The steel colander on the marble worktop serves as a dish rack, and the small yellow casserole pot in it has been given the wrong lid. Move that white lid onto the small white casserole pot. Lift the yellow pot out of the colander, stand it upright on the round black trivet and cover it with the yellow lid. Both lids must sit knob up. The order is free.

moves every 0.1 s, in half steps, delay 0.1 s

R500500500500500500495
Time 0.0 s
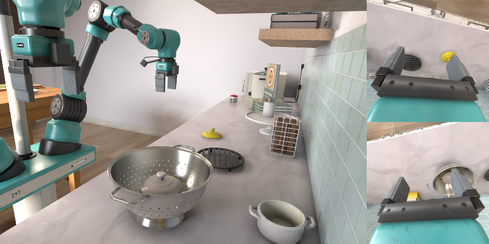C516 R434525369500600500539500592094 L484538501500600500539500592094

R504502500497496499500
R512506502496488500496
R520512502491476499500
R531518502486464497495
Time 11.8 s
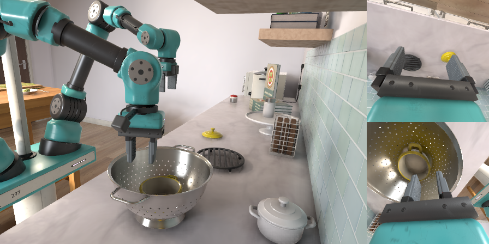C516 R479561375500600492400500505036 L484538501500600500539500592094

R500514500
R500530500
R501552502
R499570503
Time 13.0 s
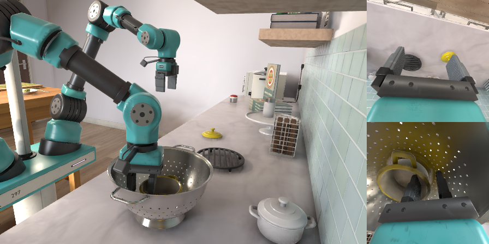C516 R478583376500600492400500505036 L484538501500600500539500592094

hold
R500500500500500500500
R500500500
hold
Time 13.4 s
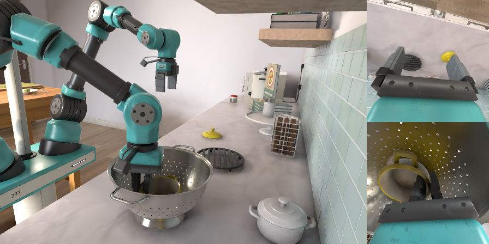C516 R478583376499600491400500505011 L484538501500600500539500592094

hold
hold
hold
R496492502
R494476502
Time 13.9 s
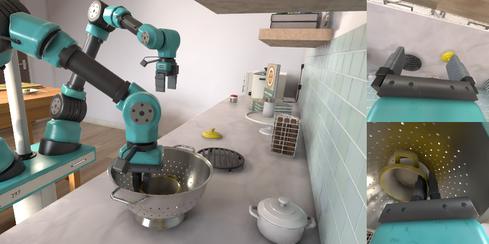C516 R479582376501600491400501505009 L484538501500600500539500592094

R491452506
R493430509
R495412519
R500404532
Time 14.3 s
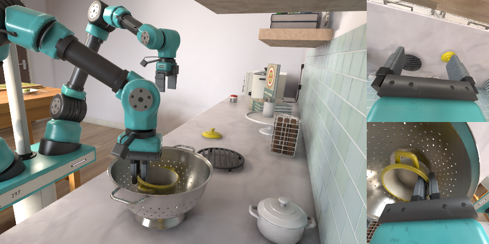C516 R477573377499600491400500505009 L484538501500600500539500592094

R513412549
R524422564
R535442574
R544458581
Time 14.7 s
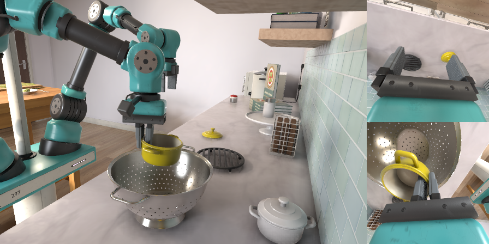C516 R480554387499600491400500505009 L484538501500600500539500592094

R551476587
R554488590
R559500591
R559510586
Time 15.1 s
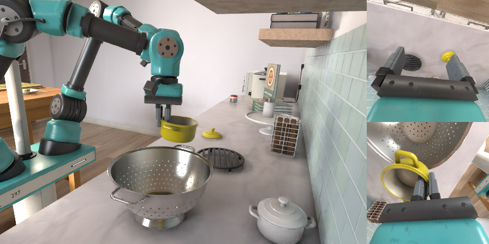C516 R490548406499600491400499505009 L484538501500600500539500592094

R559520586
R558526584
R559536580
R557544576
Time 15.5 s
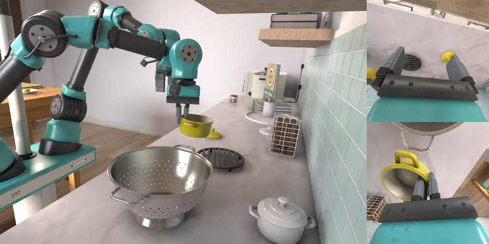C516 R503552424499600491400499505009 L484538501500600500539500592094

R558554573
R556558568
R553562561
R545558553
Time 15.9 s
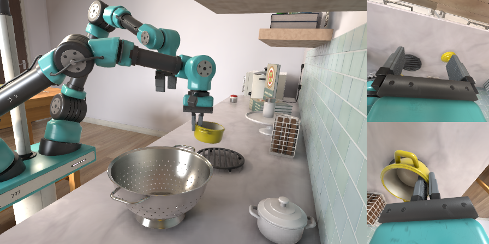C516 R515563440499600491400499505009 L484538501500600500539500592094

R534548540
R524534527
R514518514
R507508508
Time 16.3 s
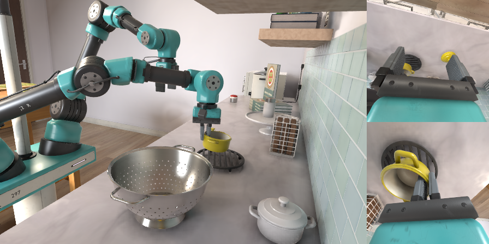C516 R523574449499600491400499505009 L484538501500600500539500592094

hold
R502500499
hold
R500500500
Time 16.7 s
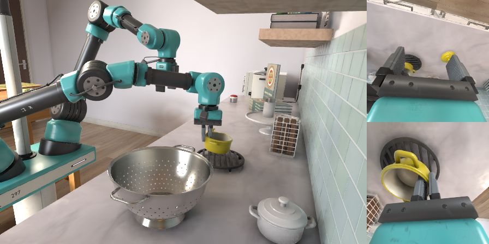C516 R524575450499600491400500505009 L484538501500600500539500592094

hold
hold
R509508505501500491500
R515520511500500485500
R518530512500500485500
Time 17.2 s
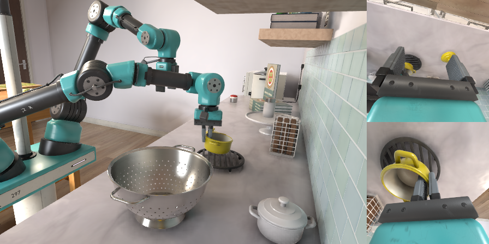C516 R525576450501600491400502505009 L484538501500600500539500592094

R515536509501500487500
R509532505
R503520501
R500510500499500498500
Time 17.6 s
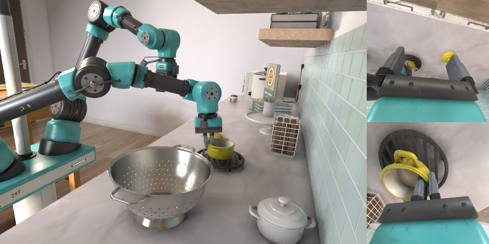C516 R528583452510599492401510505009 L484538501500600500539500592094

hold
R500502500
hold
R500504500500500500510
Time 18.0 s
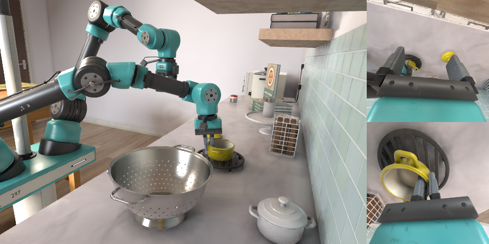C516 R528584453511599492401511505009 L484538501500600500539500592094

R500502500
R500498500498500501513
hold
R500500500500500500500
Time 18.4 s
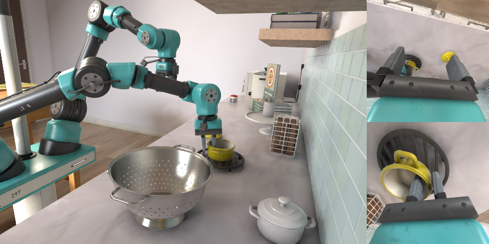C516 R528584452510599491401511505026 L484538501500600500539500592094

hold
hold
hold
R496484500 L508506503498496501494
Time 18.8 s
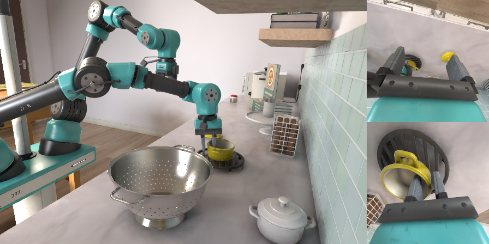C516 R528584452510599491401511505026 L484538501500600500539500592094

R487466499500500500508 L521516509499490503488
R474444494 L537528515498484505500
R460430486501502502519 L550540521497476508495
R443428465503504501500 L564550526497470510500
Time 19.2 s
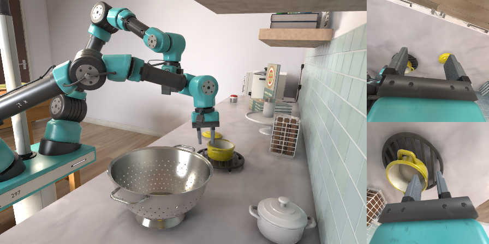C516 R523575451511599491401511505038 L490542504497600499530502595078

R430436444503504501519 L575558530496466512494
R424444431503506503500 L577560531496464512500
R420448427503508503519 L582564536499462513494
R421452424502508504500 L581564534500462515500
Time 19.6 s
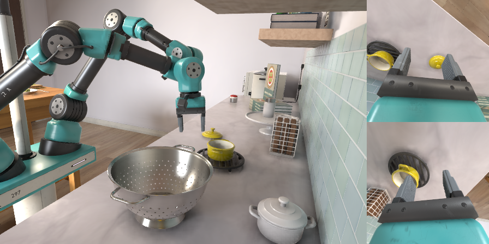C516 R508562439509599493401510509066 L506554510488599494504506600067

R422454426502506504519 L581564534500462515494
R429460432503506503500 L580564532501464513500
R436464438503506503509 L580566532502464514494
R453474454502506504500 L573564531502466514500
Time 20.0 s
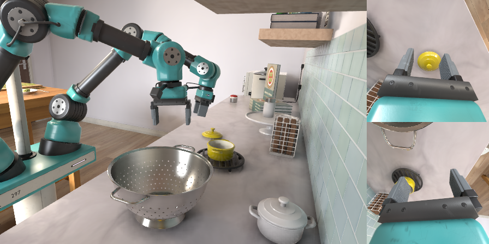C516 R492552424508600495401508514093 L523568518479597490475505597055

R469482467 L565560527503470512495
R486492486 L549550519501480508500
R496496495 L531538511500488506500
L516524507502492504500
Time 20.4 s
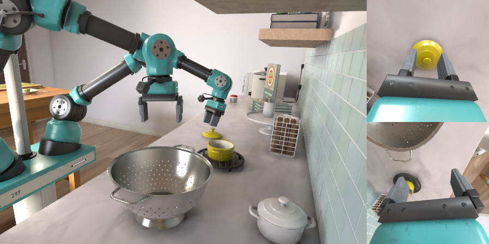C516 R486549418506600495402507516094 L535580523473595486457501590048

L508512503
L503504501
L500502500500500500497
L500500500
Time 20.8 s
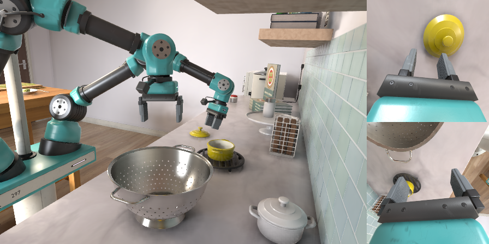C516 R486549418506600495402507516094 L537583524472595486455500589048

hold
hold
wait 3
L487490501
L473480502
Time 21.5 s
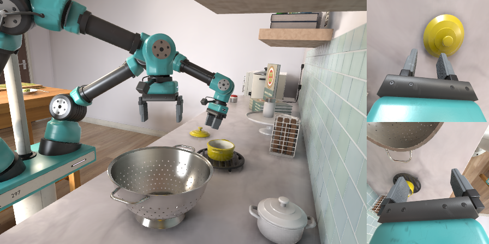C516 R486549418506600495402507516094 L537583524472595486455500589045

L452478504
L438490506
L442504506
L463518504
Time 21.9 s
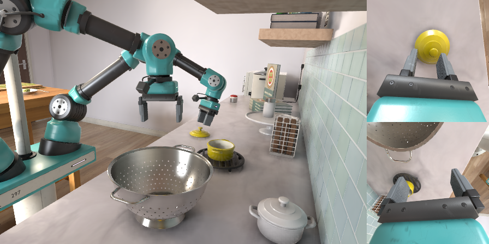C516 R486549418506600495402507516094 L526579525473595486455500589045

L480518504500500500500
L490510502
hold
hold
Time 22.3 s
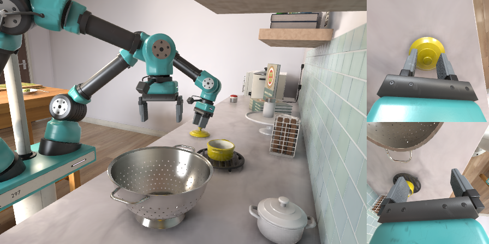C516 R486549418506600495402507516094 L522583525473595486455500589045

L500500500
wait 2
L501508502
L499516503500498500492
L497520503
L499516503
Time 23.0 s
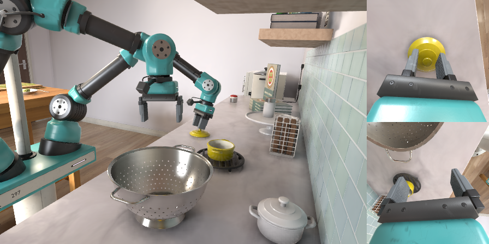C516 R486549418506600495402507516094 L521585526473595486454500589037

L501510502
hold
hold
L500500500500500500463
hold
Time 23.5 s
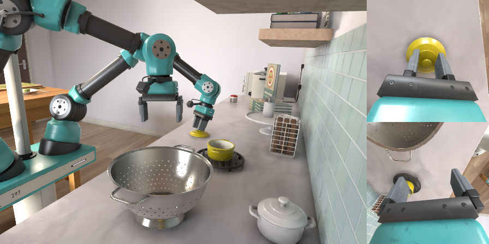C516 R486549418506600495402507516094 L521587526473595486454500589037

hold
hold
hold
hold
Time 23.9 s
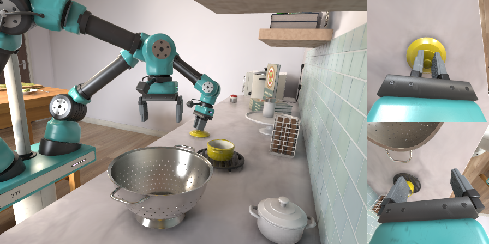C516 R486549418506600495402507516094 L521587526473595486454500589021

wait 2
L499490498
L500478494
L502468473
L506464452
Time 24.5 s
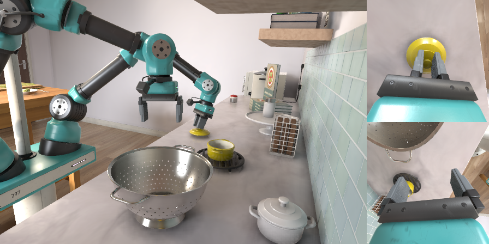C516 R486549418506600495402507516094 L521584525473595486454500589021

L510464433
L510464418
L510466409
L512466409
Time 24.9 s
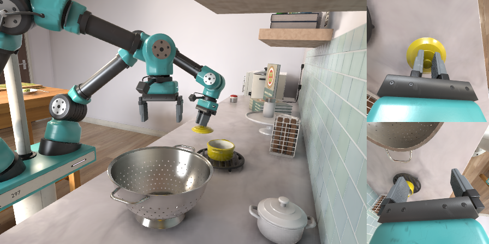C516 R486549418506600495402507516094 L523576509473595486454500589021

L513468404
L510468403
L511472405
L512474407
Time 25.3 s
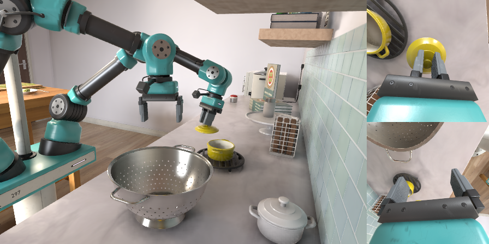C516 R486549418506600495402507516094 L526569489473595486454500589021

L511476411
L510476418
L507482439
L505488455
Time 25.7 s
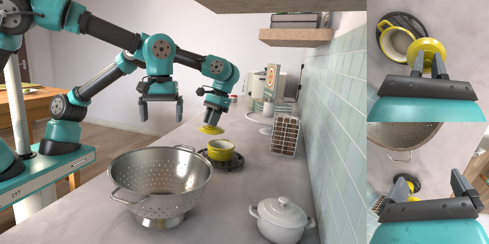C516 R486549418506600495402507516094 L529564470473595486454500589021

L504492472
L501496487
hold
hold
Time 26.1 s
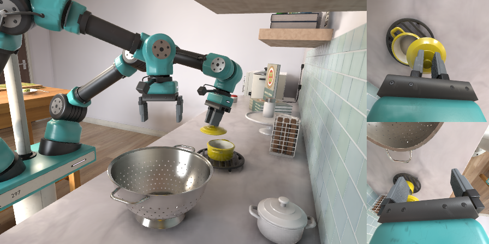C516 R486549418506600495402507516094 L529562465473595486454500589021

L500500500
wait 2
L507502491
L513504479
L519508462
L524512453
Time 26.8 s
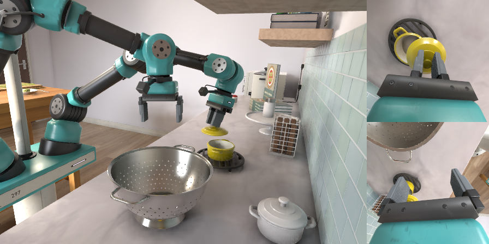C516 R486549418506600495402507516094 L531563463473595486454500589021

L523522456
L518528469
L508526484
L502522495
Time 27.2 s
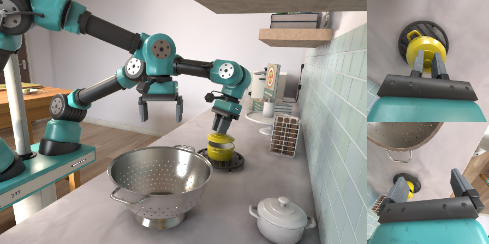C516 R486549418506600495402507516094 L535567454473595486454500589021

L500518500
L501514502
L500508500
hold
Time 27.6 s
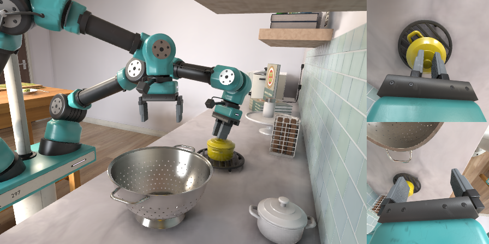C516 R486549418506600495402507516094 L536571454473595486454500589021

hold
L500502500500500500516
hold
hold
hold
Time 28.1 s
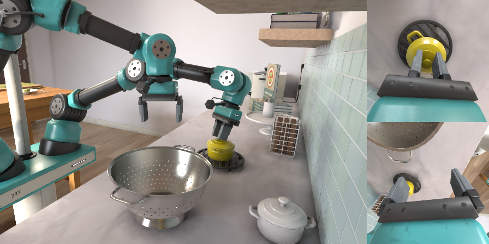C516 R486549418506600495402507516094 L536572454473595486454500589030

hold
hold
L496492502
L487476505
L475456519500500500516
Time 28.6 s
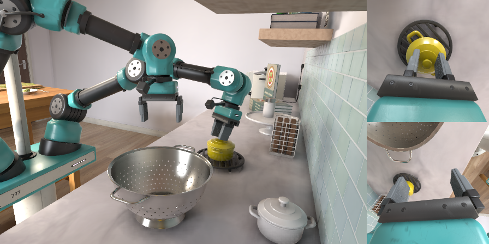C516 R486549418506600495402507516094 L536571454473595486454500589037

L465434536501498497500
L459420558503496497531
L455420575505496496500
L456424583505496496530
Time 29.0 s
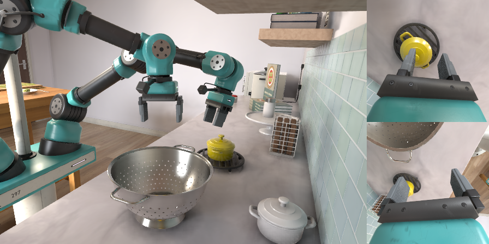C516 R486549418506600495402507516094 L528558461475596486453500588056

L460428581504494494500
L470446569505494496520
L477460550503496497500
L487480527
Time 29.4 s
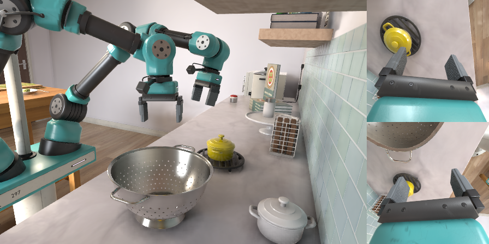C516 R486549418506600495402507516094 L520543478479597489449499586092

L494490511502500499500
hold
hold
hold
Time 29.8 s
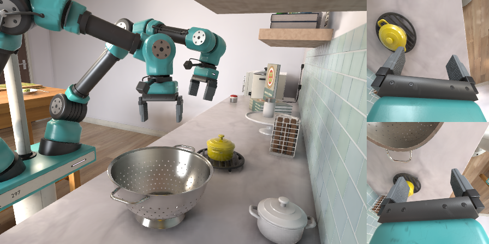C516 R486549418506600495402507516094 L518541481480597490448498586094

hold
hold
hold
hold
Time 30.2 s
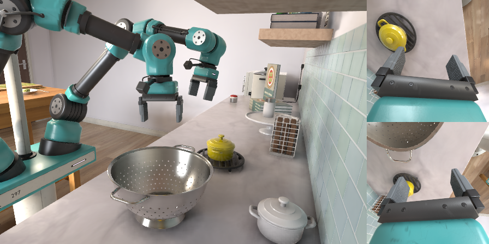C516 R486549418506600495402507516094 L518541481480597490449498586094

hold
hold
hold
hold
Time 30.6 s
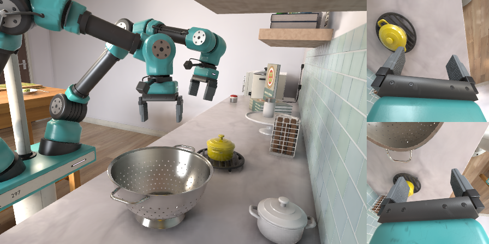C516 R486549418506600495402507516094 L518541481480597490449498586094

done
